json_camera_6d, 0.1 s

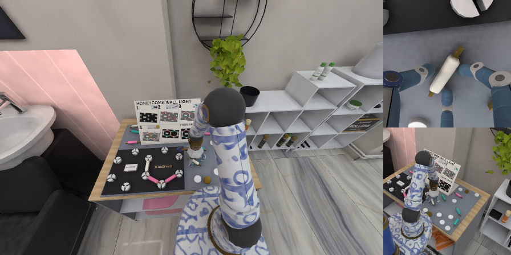R 20 203 792, 0 68 73, 53 -62 58, 41, tips 0 -29 147, 25 14 147, -25 14 146. Base. Head -4 47. Camera 749, 0 -68 -73
{"arm": {"position": [0.020, 0.203, 0.792], "rotation": [-0.847, -0.390, 0.362, 0.532, -0.620, 0.576], "gripper": 0.041, "thumb": [0.000, -0.029, 0.147], "index": [0.025, 0.014, 0.147], "middle": [-0.025, 0.014, 0.146]}, "base": [0.000, 0.000, 0.000], "head": [-0.071, 0.823]}

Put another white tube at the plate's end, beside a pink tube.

{"arm": {"position": [0.020, 0.204, 0.794], "rotation": [-0.849, -0.391, 0.356, 0.528, -0.622, 0.578], "gripper": 0.041, "thumb": [0.000, -0.028, 0.147], "index": [0.025, 0.014, 0.147], "middle": [-0.025, 0.014, 0.146]}, "base": [0.000, 0.000, 0.000], "head": [-0.073, 0.823]}
